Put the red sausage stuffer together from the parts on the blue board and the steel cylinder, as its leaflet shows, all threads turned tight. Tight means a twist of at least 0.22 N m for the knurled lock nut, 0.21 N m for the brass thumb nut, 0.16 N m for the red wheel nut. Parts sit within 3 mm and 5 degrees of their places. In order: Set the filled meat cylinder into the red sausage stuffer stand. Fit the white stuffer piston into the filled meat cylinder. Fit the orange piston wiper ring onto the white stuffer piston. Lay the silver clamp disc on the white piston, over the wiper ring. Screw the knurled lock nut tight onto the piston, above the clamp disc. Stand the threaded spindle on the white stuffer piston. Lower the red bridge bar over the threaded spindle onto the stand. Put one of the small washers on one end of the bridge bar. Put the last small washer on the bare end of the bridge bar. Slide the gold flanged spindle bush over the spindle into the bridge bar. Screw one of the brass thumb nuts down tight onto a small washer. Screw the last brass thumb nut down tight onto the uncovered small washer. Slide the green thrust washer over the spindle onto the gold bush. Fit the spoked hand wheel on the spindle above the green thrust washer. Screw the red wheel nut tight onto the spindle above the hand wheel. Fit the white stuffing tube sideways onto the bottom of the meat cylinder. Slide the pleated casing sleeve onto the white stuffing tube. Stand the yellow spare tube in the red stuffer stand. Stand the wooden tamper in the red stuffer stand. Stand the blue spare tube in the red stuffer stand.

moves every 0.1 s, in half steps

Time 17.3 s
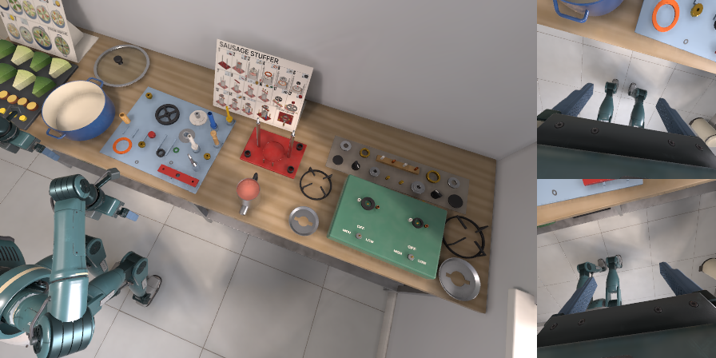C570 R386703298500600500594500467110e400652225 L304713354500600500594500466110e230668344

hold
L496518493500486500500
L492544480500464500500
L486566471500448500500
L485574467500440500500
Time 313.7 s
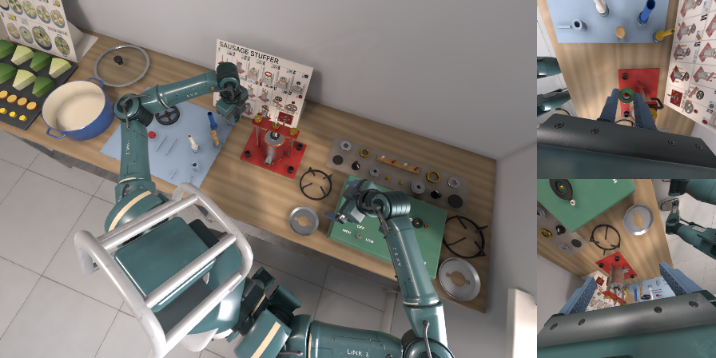C570 R556692305473591533438510422110e578649213 L476705385500600500560500580026e405667366

L609470498
L610468499
L608468499
L596472499
L582476499
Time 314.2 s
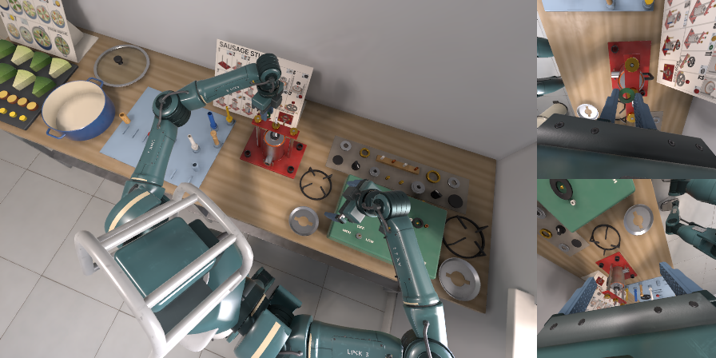C570 R556692305473591533438510422110e578649213 L502698385499600500560501580026e435661363

L548486501500500497500
L517496503
hold
hold
hold
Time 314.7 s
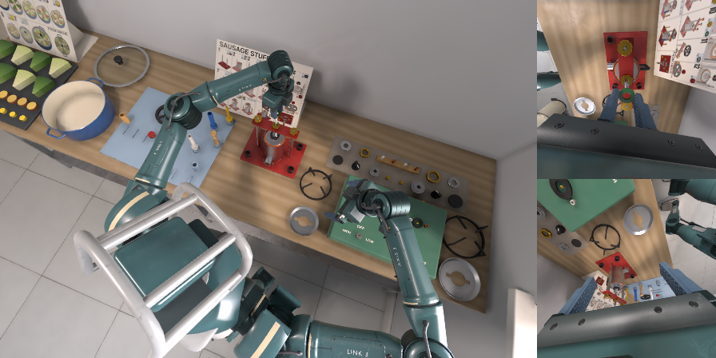C570 R555692305473591533438510422110e578649213 L510695385501600500560500580026e442660361

hold
L499518501501500501500
L499536501
L499542501
L501536501
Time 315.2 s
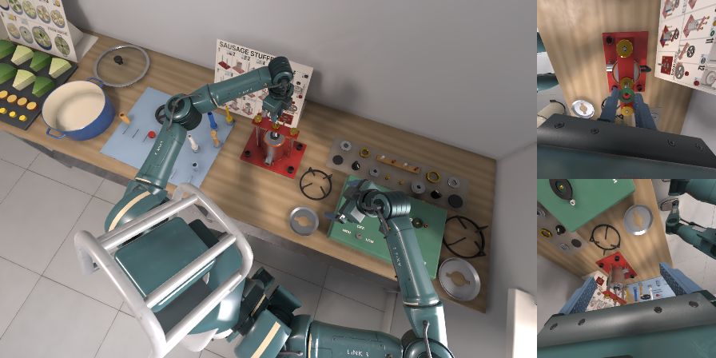C570 R556692305473591533438510422110e578649213 L510701385500600500560500580026e441662362

L501532499
L501528499
L500522500
L500518500
L499512501
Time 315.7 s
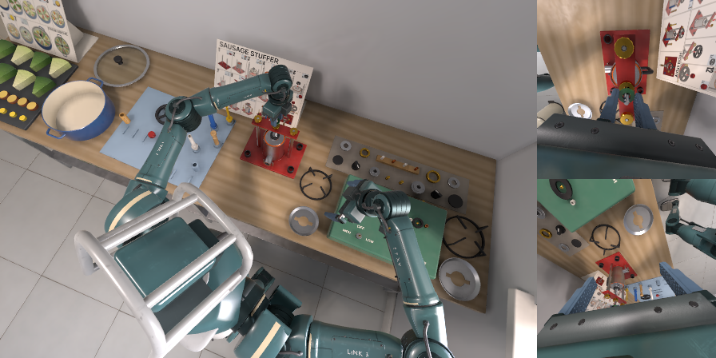C570 R556692305473591533438510422110e578649213 L510708385500600500560500580026e440666363

L497508503
L497504503
L497504503
L500506500
L500506500
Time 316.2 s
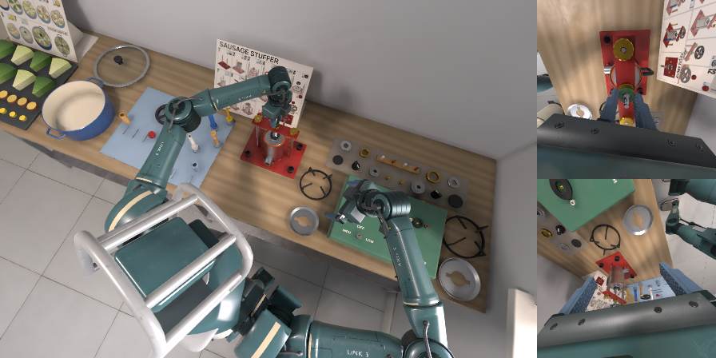C570 R556692305473591533438510422110e578649213 L510710385500600500560500580026e439667363

L501504499
hold
hold
L500500500
L500502500
L500510500
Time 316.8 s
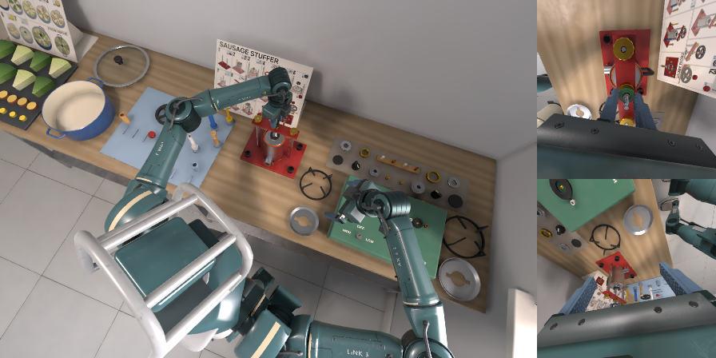C570 R556692305473591533438510422110e578649213 L510710385500600500560500580026e439667363

L500518500
L500520500
L500514500
L500508500
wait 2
L500504500
L500502500500500500512
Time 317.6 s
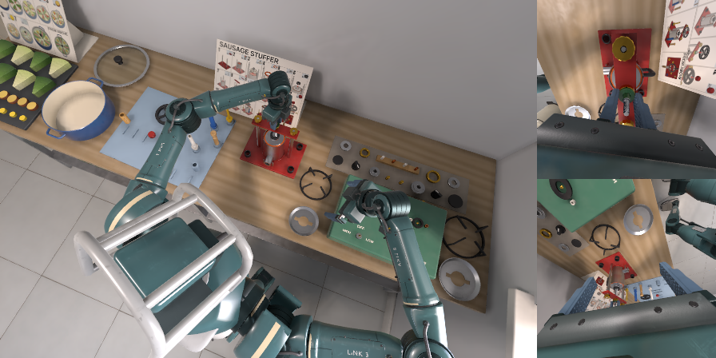C570 R556692305473591533438510422110e578649213 L510713385500600501560500580026e439668363

hold
hold
L499500501
L501496501
L500484500
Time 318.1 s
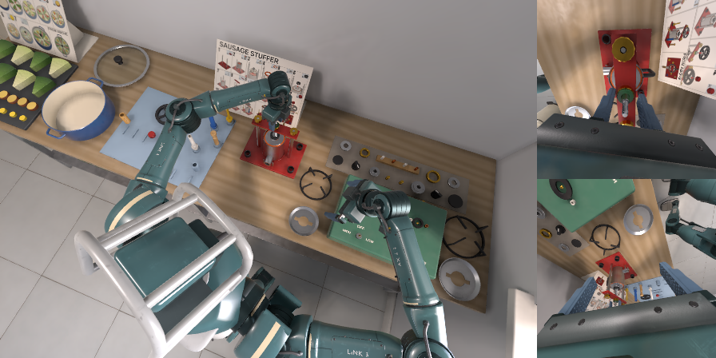C570 R556692305473591533438510422110e578649213 L510714385500600501560500580038e439668363

L500470500
L500454500
L500444500
L501440499
L500446497
